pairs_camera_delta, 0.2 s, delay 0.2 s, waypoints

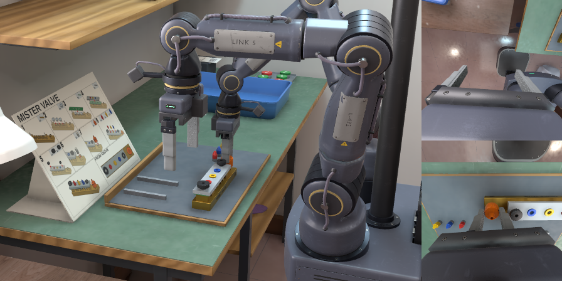R 46 43 1973, -2 93 36, -23 34 -91, 34. L -54 21 1311, -2 93 36, 31 -34 89, 110. Base. Camera 1630, 2 -93 -36

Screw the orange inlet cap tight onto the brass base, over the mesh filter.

R: position x=+0 y=+1 z=+0 rotation rx=-0.1 ry=+15.2 rz=+6.1 grip=-6 | L: position x=+0 y=+1 z=-1 rotation rx=+0.0 ry=+0.0 rz=+0.1 | base forward=+0 left=+0 turn_left=+0.0
